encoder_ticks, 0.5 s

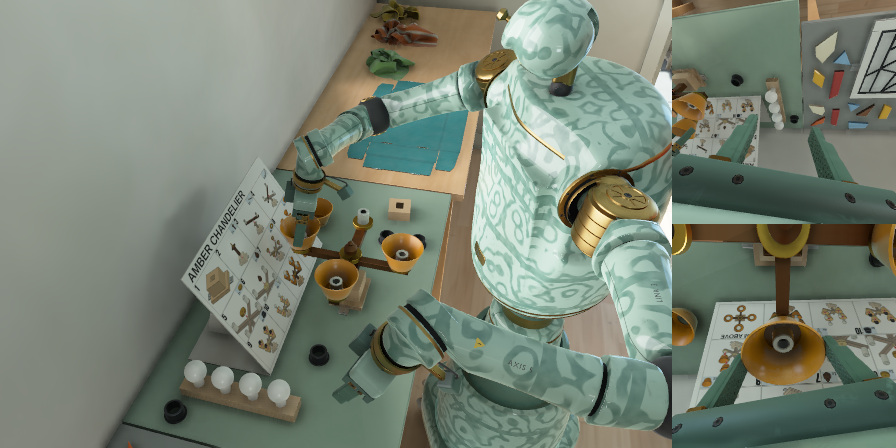R joints 67 26 -61 95 99 -127 111, 527 -137 191, 19 -4 -98, 17 99 0, 91. L joints 102 79 -88 108 125 -83 9, 481 365 325, 35 -33 -88, 68 73 -1, 62. Torso joints 358. Base. Camera 556 850 1047, -8 -75 -66, -99 13 -3
2809,2346,1352,3134,3172,602,3315,91,3213,2952,1047,3271,3471,1105,2146,62,358,0,0,2048

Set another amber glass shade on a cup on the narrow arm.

2800,2343,1352,3131,3158,610,3308,106,3213,2952,1047,3271,3471,1105,2146,62,358,0,0,2048
